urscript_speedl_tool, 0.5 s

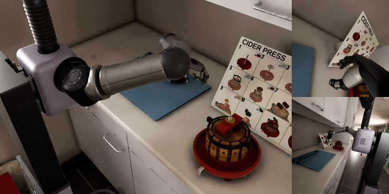R 145 741 1007, 0 100 -2, 99 0 -11, 41, tips 13 12 104, 20 66 105, 5 67 105, -9 34 56. Base. Camera 868, -4 63 78, 100 7 0

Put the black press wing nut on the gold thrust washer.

speedl(in_tool([0.148, -0.066, 0.050, 0.02, 0.01, 0.73]), a=5)
rq_move(124)
set_thumb([0.000, 0.000, 0.000])
set_index([0.000, 0.000, 0.000])
set_middle([0.000, 0.000, 0.000])
set_ring([0.000, 0.000, 0.000])
set_base([0.000, 0.000, 0.000])
